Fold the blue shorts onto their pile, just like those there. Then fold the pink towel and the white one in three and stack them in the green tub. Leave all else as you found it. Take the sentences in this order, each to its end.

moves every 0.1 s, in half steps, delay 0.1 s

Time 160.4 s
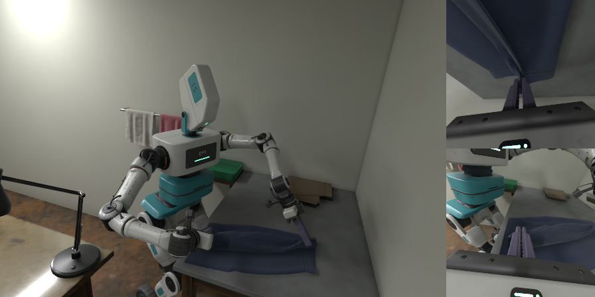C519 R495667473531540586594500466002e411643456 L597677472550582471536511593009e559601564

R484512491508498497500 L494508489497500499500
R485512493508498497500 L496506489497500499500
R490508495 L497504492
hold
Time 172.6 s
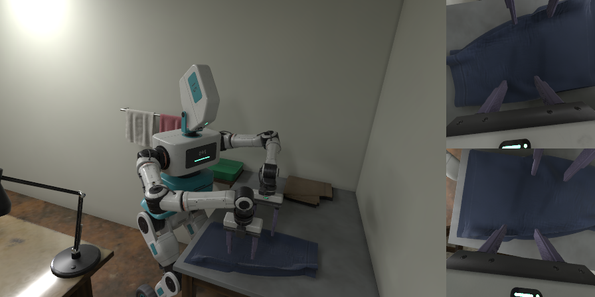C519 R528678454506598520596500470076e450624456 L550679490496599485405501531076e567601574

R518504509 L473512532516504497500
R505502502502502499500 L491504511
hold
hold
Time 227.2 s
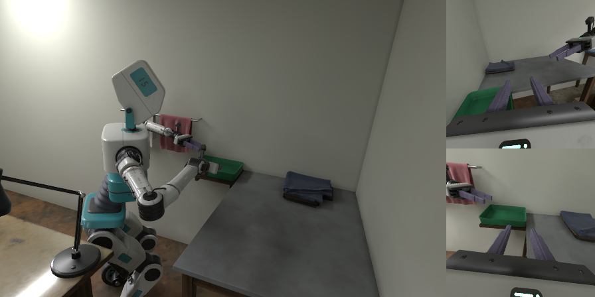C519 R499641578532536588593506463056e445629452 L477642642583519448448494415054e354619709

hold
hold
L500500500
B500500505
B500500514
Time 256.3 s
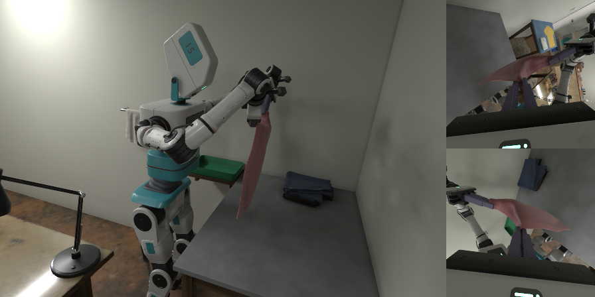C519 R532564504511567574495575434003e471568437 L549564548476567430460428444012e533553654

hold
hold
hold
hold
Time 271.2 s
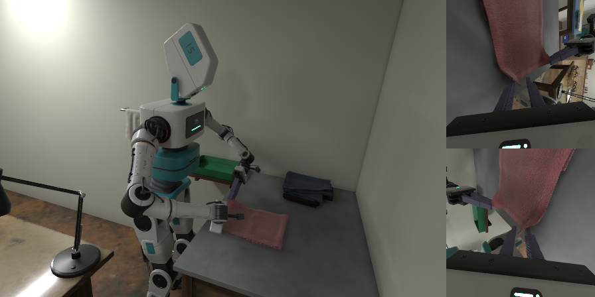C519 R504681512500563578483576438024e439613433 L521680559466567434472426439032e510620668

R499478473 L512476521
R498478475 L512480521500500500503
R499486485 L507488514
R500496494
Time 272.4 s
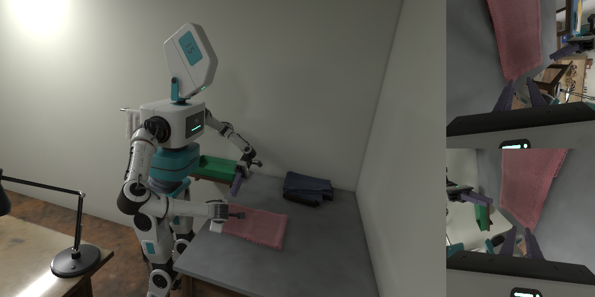C519 R504676507500563578483577438024e437609431 L523676564466567434472426439035e510615672

hold
hold
R508498499494490496504 L511498494507488502500
R516496497489480491507 L520496489514476504503
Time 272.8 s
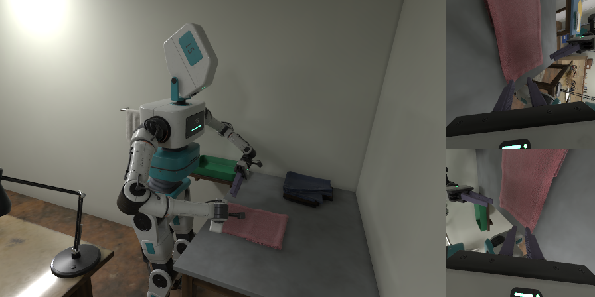C519 R504676506500563577484576437024e437609431 L524676564466567434473426438035e510616672

R520496495485476488500 L523494486517472507500
R518496496485476488510 L525494485517470507504
R518496496485476488500 L523494486516470505500
R520496495485476488503 L523496488516470505505
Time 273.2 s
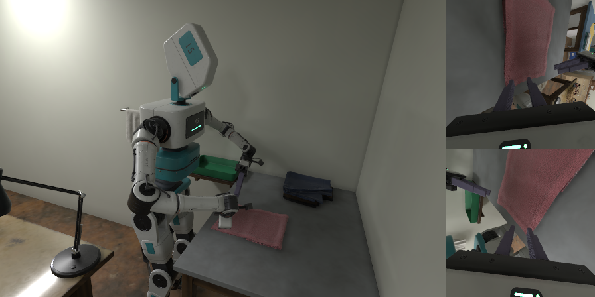C519 R508675506493571570502570429034e444610432 L529675561477574437491434426039e512615671

R520496495486476490500 L521496487516470505500
R520496495486476490500 L521496487516470505500
R519494494485476488500 L521494488517472507500
R519494494485476488505 L521494488517472507503
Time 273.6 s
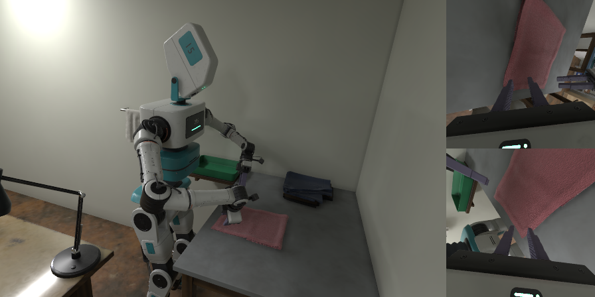C519 R513674505487579560522561424037e453610434 L534674558488581443511444418040e515616668

R520496495485476488500 L521496488516470505500
R520496495485476488503 L521496488516470505500
R521494495486476490500 L521494488515470507500
R521496495486476490500 L521496488517470507504
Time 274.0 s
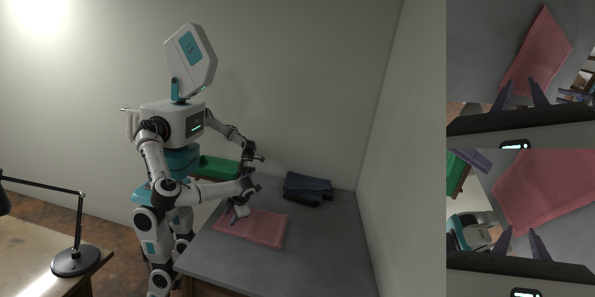C519 R517673504484586548541550424045e460608436 L538672556495587451532455416043e519619661

R521502495485476488500 L520504491516470505500
R521508495485476488503 L520508489516472505500
R521510495485476488500 L520510489516472505500
R523510494485476488500 L520510489517470507503
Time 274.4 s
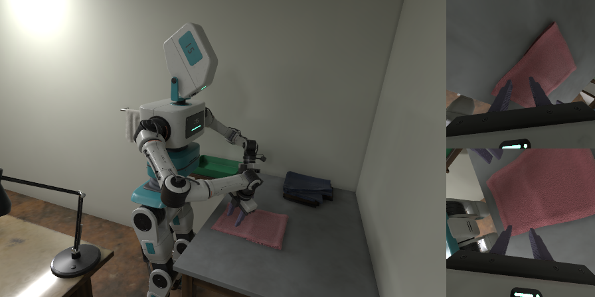C519 R522674503484592536558538428048e467607439 L543673553501593462552467421047e524622652

R521510493486476490500 L518510492517470507500
R521510495486476490504 L518512492516472505500
R523510494487476487500 L518512490516472505500
R523510494487476487500 L520510489516470505503
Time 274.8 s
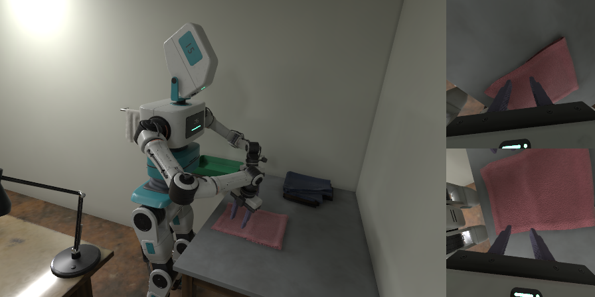C519 R526676502487596523574525437052e473606443 L547676551503597475570480431050e528624642

R523510494485476488500 L518508490516470505500
R523508494485478488500 L518510490516472505500
R524508496485476488500 L518510490516472505500
R524508496485476488504 L518510490516472505503
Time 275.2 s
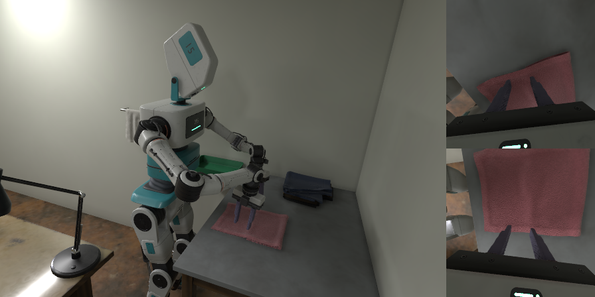C519 R532678500493599511586512450052e478605446 L551678549503599488584491447053e532625631

R524508496486476490500 L518508490516472505500
R521508495488478489500 L514508491515472506500
R514506497493486492500 L509504495510482503500
hold
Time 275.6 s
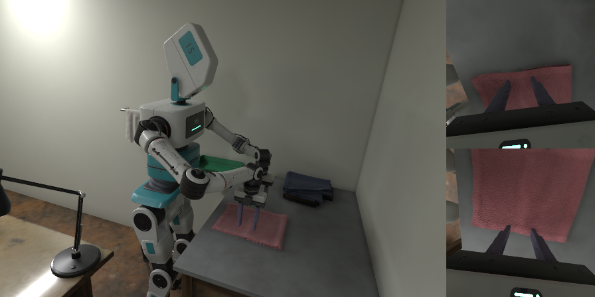C519 R537680499500600501594501465056e481604449 L554680547500600500594500465056e534624620

hold
hold
hold
hold
R500516500499500498503 L502516499499500496503
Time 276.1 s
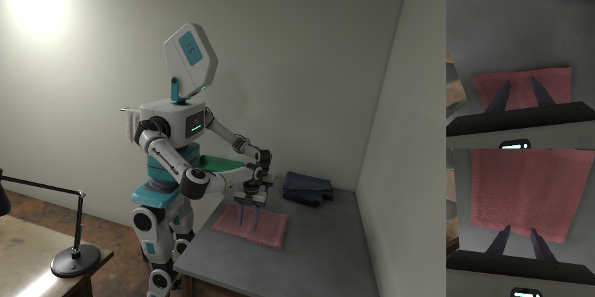C519 R537680499500600501594500465056e481604449 L554680547500600500594500465056e534624618

R500532500496500495504 L504532499498500494504
R500538500496500493500 L504538501497500492500
R500534500497500492500 L504534501496500493500
R500520500 L502522499
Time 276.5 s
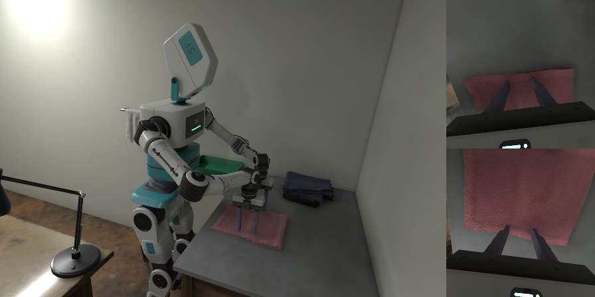C519 R537686499504600498594495465060e481606449 L555686547504600499594496465060e532626620

L500508500
hold
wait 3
R499502498 L500502500
R499504498 L500504500
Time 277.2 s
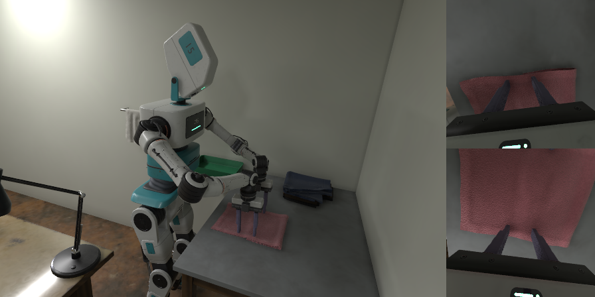C519 R537688499505600498594494465060e480608449 L555688547505600498594494465060e531627621

R500506500 L500508500
R500508500 L500508500
R500508500 L500510500
R502508499
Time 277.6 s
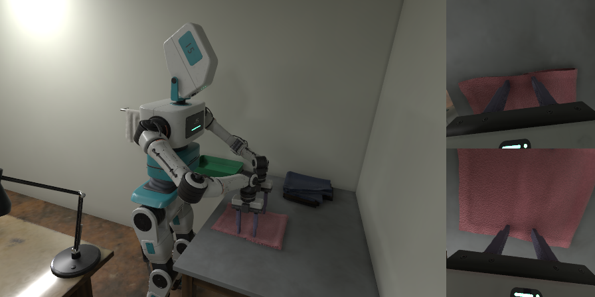C519 R537689499506600498594494465060e480608449 L555689547505600498594494465060e531627621

R502508499
hold
R500508500499500498490 L500506500501500497490
R500506500499500498490 L500508500499500498490
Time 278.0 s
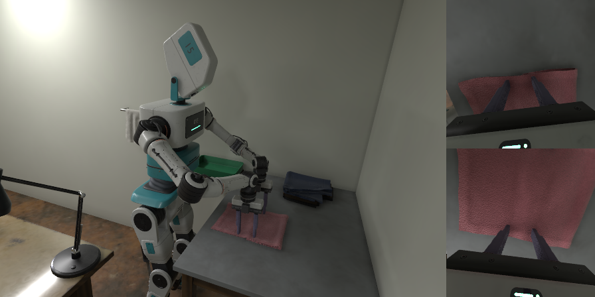C519 R537689499505600498594494465060e480608449 L555689547505600498594494465060e531627620

R500506500499500496490 L500508500499500496490
R502508499498500494500 L500508500499500496500
R500506500498500494490 L500508500498500494490
R500508500499500496490 L500508500498500494490
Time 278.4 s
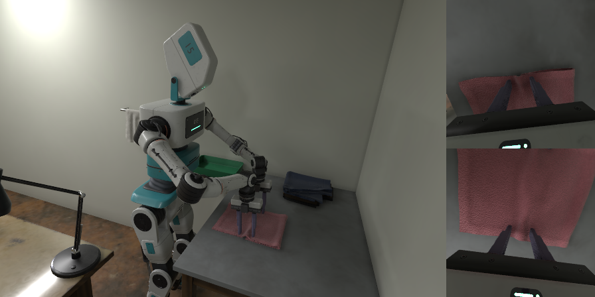C519 R537689499508600497593491465041e479608449 L555689547508600497593492465042e531628621

R500508500499500496490 L501508502499500496490
R500508500499500498490 L503510501499500498490
R500508500500500500490 L503510501500500500490
L501510502500500500490
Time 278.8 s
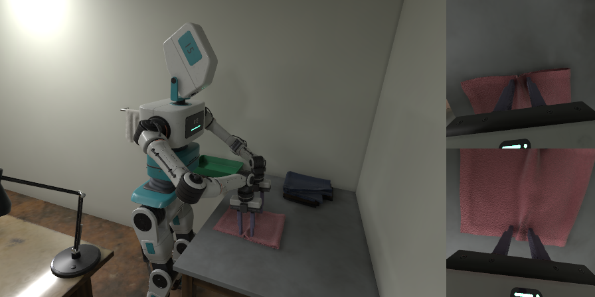C519 R537689499510599497593490466032e479608448 L555689547510599496593489465031e531628622

R501506497500500500490 L501508502500500500490
R501506497499500498490 L501508502502500499490
R499506498499500498490 L501510502502500499490
R500506500500500500490 L499510503500500500492
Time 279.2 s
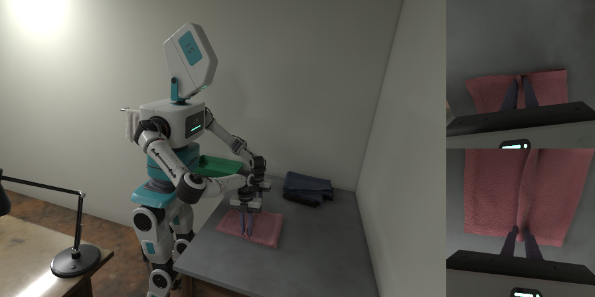C519 R537689499511599497593489466014e479608448 L556689547510599496593489465014e531628622

R498508501501500502493 L499510503500500500493
R498508501501500502493 L497510503503500501494
R498508501500500500495 L497510503503500501495
R498506501500500500495
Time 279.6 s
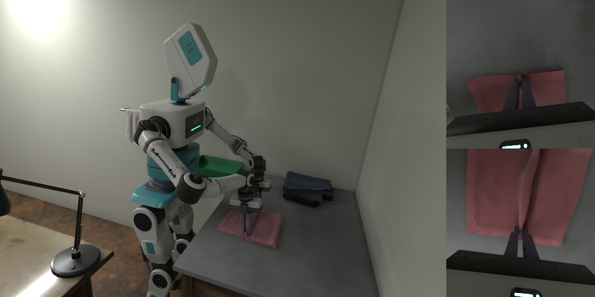C519 R537689499511599497593489466011e479608448 L556689547511599496593488465008e531628622

R498508501501500502495
hold
hold
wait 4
R499492498498500501500 L497496503
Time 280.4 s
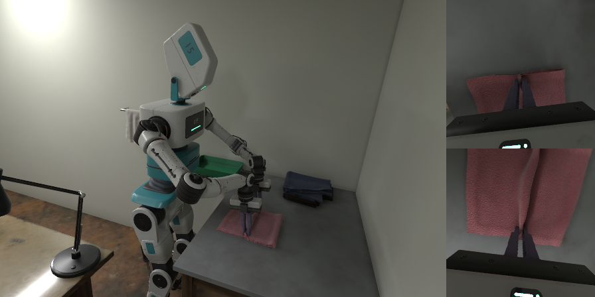C519 R537689499511599497593489465010e479608448 L556689547511599495593488465009e531628622

R499476498 L495480504
R500466500499500498500 L499468503
R502462499 L499464503
R501462497497500499500 L498464501499500498500
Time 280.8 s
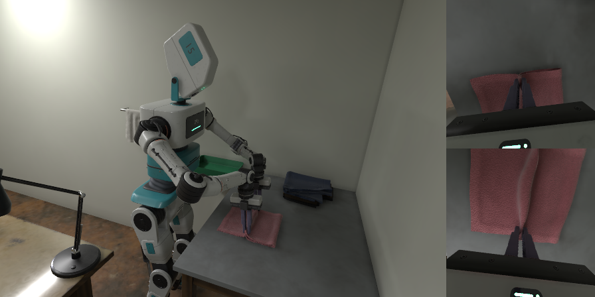C519 R537685499511599496593488466009e479607447 L555685547511599496593489465008e531627622

R501462497 L500464500
R500462500 L501464502
R500462500499502498500 L498464501
R501460497499502496500 L500460500501500496500
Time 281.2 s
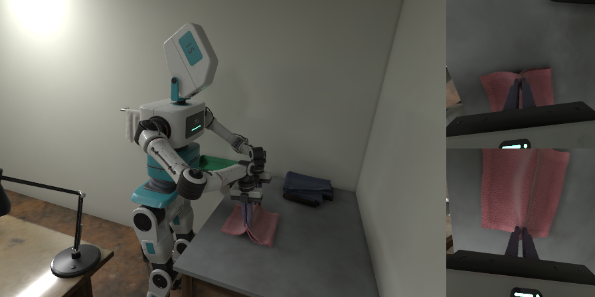C519 R537676499512599495593487466009e479603446 L555677547512599496593488465008e533624622

R502458499498500494500 L502458499498500494500
R500456500496498493500 L502456499498500494500e516476503
R500454500496500493500 L502454499498500494500e522462507
R502454499498500494500 L502454499498500494500e523458507
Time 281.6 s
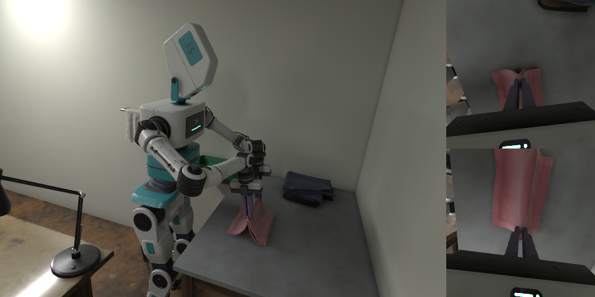C519 R537667499516598493592483466009e479599445 L555668547515599495592484465008e536621622

R502456499498500494500 L502456499498500494500e523456505
R502456499498500494500 L502456499498500494500e522456507
R502454499497500492500 L502454499497500492500e519456506
R503456501494500489500 L502454499496500489500e513466508
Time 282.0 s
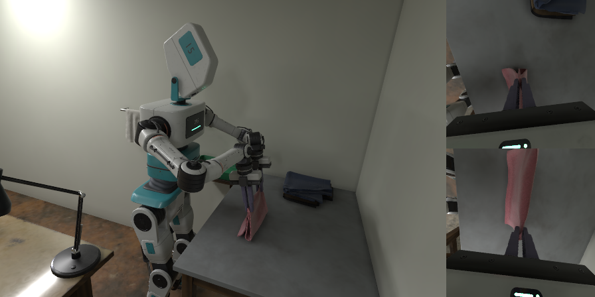C519 R538657499521598492591478466009e479595444 L556658547520598493592479466008e541611624

R504456501494500487500 L504456499495500487500e511466509
R504454501495500485500 L506456500495500485500e513462513
R504454501495500485500 L506456500493500486500e510466509
R504456501493500486500 L504454501493500486500e505478509
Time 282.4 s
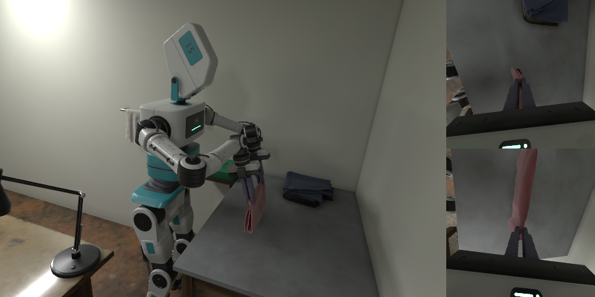C519 R539647499530595488589468467009e480591443 L557648547529595490589469466008e543603626

R506456500492500484500 L506454500495500485500e507472508
R504456501494500483500 L506456500495500485500e509458508
R504454501495500485500 L504454499495500485500e508462506
R504454501493500486500 L504454499495500485500e506472504
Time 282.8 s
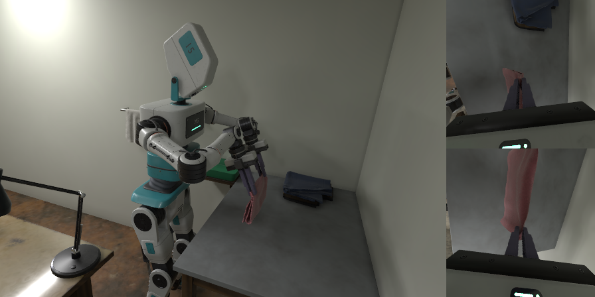C519 R540637499541590484584456469009e480587442 L558638547540591486585458468008e545596628

R504458501493500486500 L504458501495500485500e504474507
R502474499 L503474501e503478503
L500492500499500496500
L502500499
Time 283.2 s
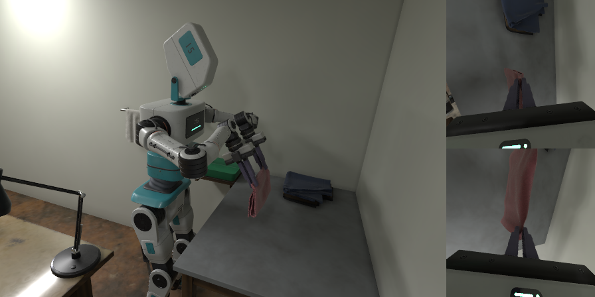C519 R540629499549585481580447471009e480583443 L558629547548586483580449470008e546590628

hold
hold
hold
hold
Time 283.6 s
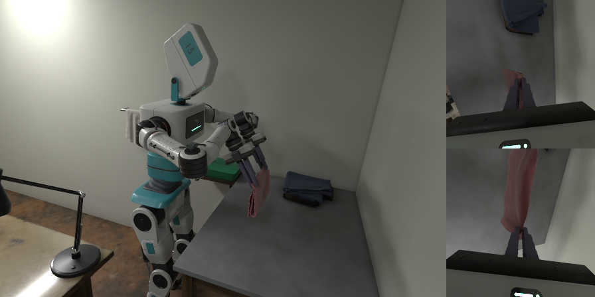C519 R540629499549585481580447471009e481583443 L558629547549586482580448470008e546590629

hold
hold
hold
hold
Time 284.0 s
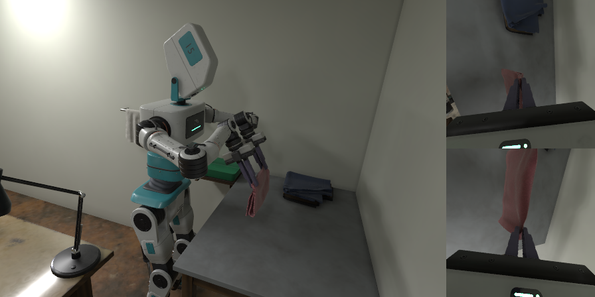C519 R540629499549585481580448471009e481583443 L558629547549586482580448470008e546590629

hold
hold
hold
hold
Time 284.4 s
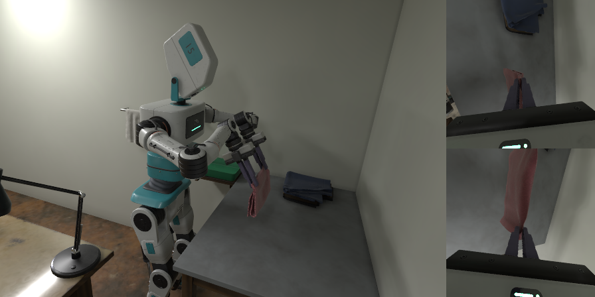C519 R540629499549585481580448471009e481583443 L558629547549586482580448470008e546590629

hold
Le501484504
Le502466506
Le502456506
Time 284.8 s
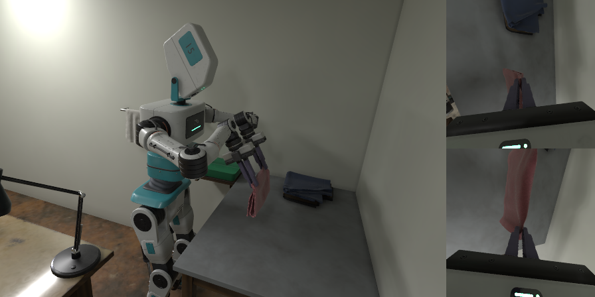C519 R540629499549585481580448471009e480583443 L558629547549586482580448470008e546589629

Le501454510
hold
hold
hold
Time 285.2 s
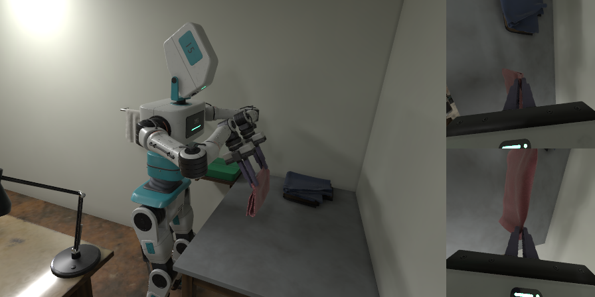C519 R540629499549585481580448471009e480583443 L559629547549585482580448470008e546580630

hold
R500498500
B500500501
B500500505
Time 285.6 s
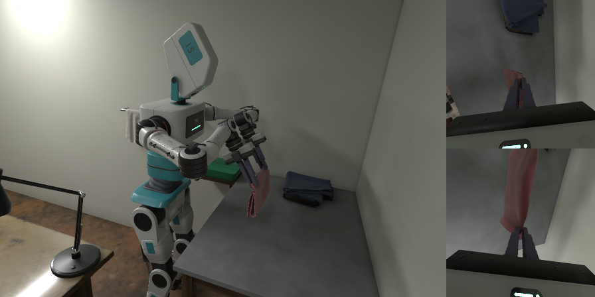C519 R540629499549585481580448471009e480583443 L558629547549586482580448470008e546581630

B500500512
B500500519
B500500526
R501500502 B500500534
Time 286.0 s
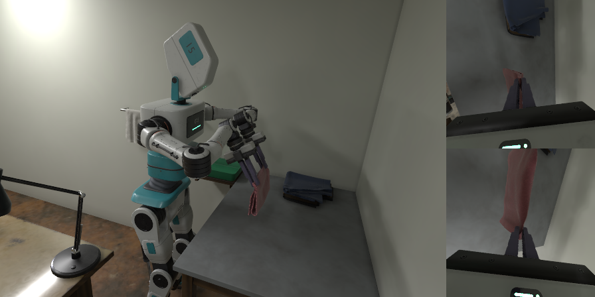C519 R542629502549585483581448473009e484583444 L559629551549586484581448472008e544581634

L501500502 B500500541
R501500502 B500500547
B500500553
B500500559
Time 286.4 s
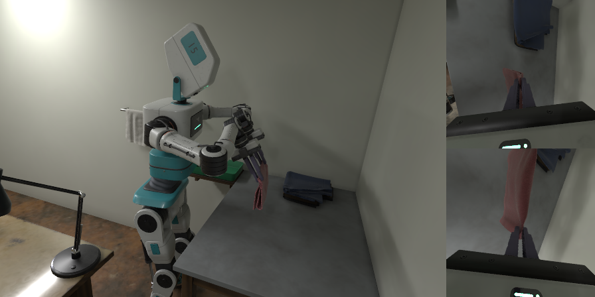C519 R549629515551585489583448483009e499583451 L560629566551586490584448482008e535581646

R501500502 L498500501500498500500 B500500564
L499500503 B500500568
B500500572
B500500575
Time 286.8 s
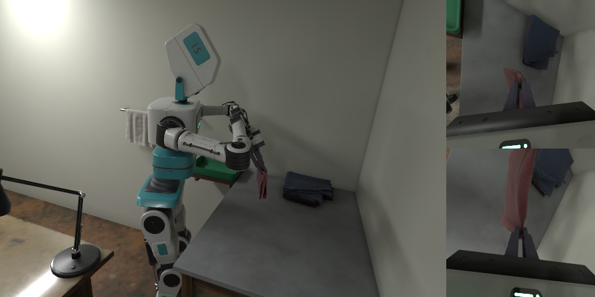C519 R556629538552585499585448499009e519583465 L557629589552586500586448499008e517581663

B500500578
B500500581
R500498500502498499500 B500500582
B500500583
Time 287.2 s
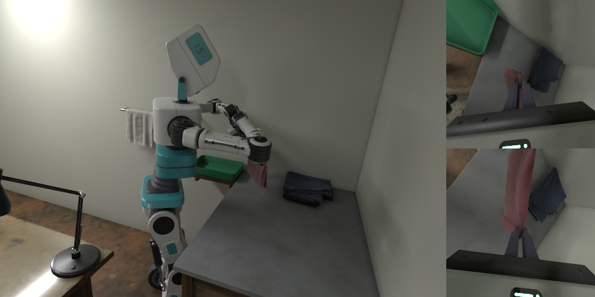C519 R559629566551585511583448520009e540583486 L547629616550586513583448519007e491581679

B500500583
R498500501 B500500583
B500500581
B500500579
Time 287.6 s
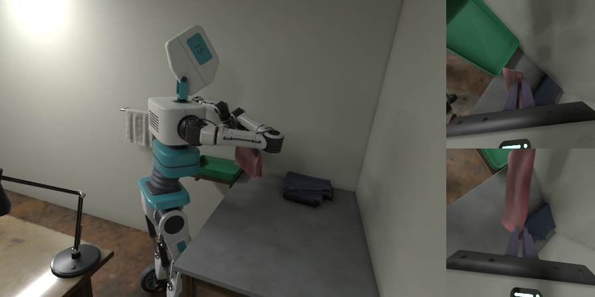C519 R554629597546585524575447540009e556583514 L530629642546586525576448540007e460581688

B500500577
B500500574
B500500570
B500500566
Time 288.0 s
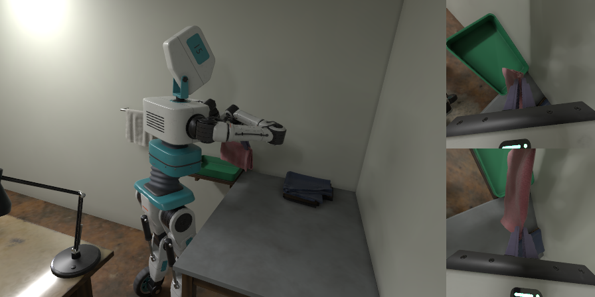C519 R543629623540585535564447557009e564583543 L509629661538586535564448556007e430581690

B500500561
R502500499 B500500556
B500500550
R501500497 L502500499 B500500543
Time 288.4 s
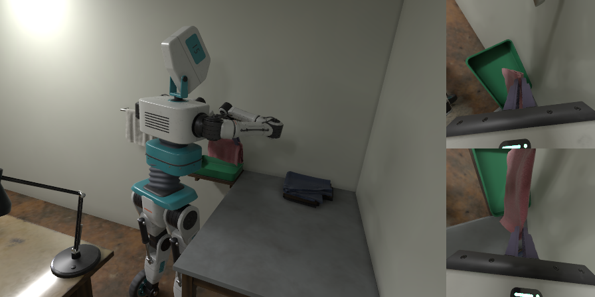C519 R530629642532585542552447568009e566583567 L490629673531586541552448568007e406581686

B500500537
B500500530
B500500523
R502500499500502500500 B500500515
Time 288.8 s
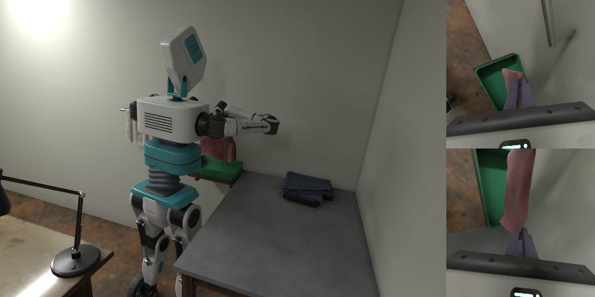C519 R520629651527585545543447573009e565583582 L477629678526586545544448573007e393581682

L502498499 B500500508
hold
hold
hold
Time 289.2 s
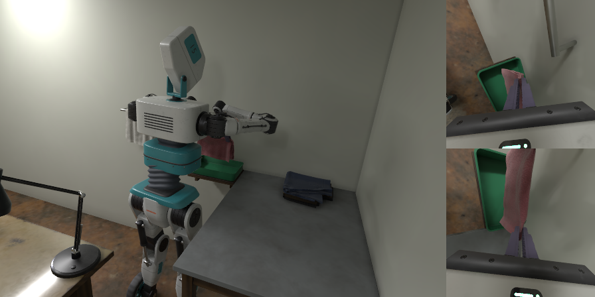C519 R518629654526585546542447574009e564583586 L473629679525586546542448574007e389581680

hold
R507500514506496498500 L504500507506496498500
R516502528511490494500 L507502514511490494500
R521504535513488494500 L510502518513488494500
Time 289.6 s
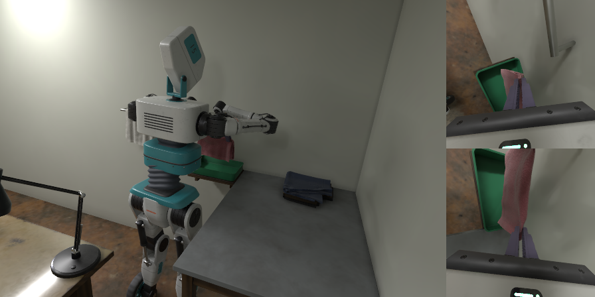C519 R519629656526583548540445573009e564583585 L474629680525584548540446574007e390581680

R519502536513490494500 L510502518514490493500
R518502534513490494500 L510502518514490493500
R518502534515488495500 L508502518512490492500
R518500534515488495500 L508500518512490492500
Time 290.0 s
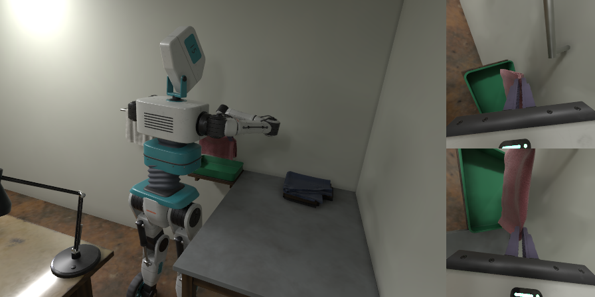C519 R523630664526577558531437571009e566585582 L476630684524577559531437571007e393582680

R518502534513490494500 L508502518514490493500
R515510531513494494500 L509510520515494495500
R512518528513498495500 L512518523513498495500
R511520526513500495500 L511520526513500494500
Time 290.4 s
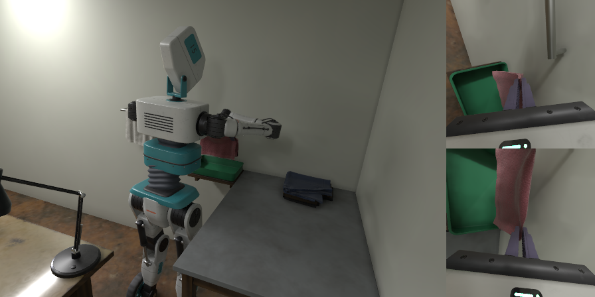C519 R526631671525570567524429566009e568587578 L478631688524570567524428565007e396584680

R511520526513500495500 L511520526513500494500
R511520526515500495500 L511520526513500495500
R513520525515500495500 L513520525513500495500
R513520525513500495500 L513520525513500495500
